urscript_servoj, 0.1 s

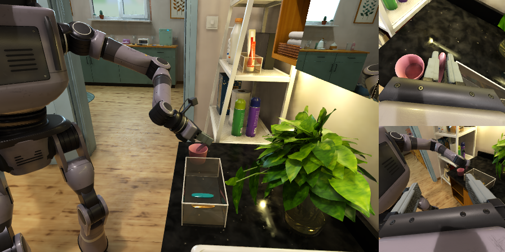R joints 52 22 -18 87 116 -96 133, 439 -92 440, -30 93 -21, 95 29 -5, 94. L joints 47 57 -71 95 -165 94 112, 474 493 144, 29 75 -59, 93 -37 -1, 17. Torso joints 383. Camera 917 -22 508, -66 63 -42, 68 73 2
servoj([0.9090, 0.3761, -0.3137, 1.5161, 2.0211, -1.6733, 2.3186]) # right
rq_move(0) # right
servoj([0.8246, 0.9968, -1.2420, 1.6667, -2.8826, 1.6372, 1.9476]) # left
rq_move(209) # left
set_torso([0.383])

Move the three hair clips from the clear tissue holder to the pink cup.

servoj([0.9022, 1.0981, -1.4619, 1.7540, -2.8838, 1.6193, 2.0969]) # left
rq_move(237) # left
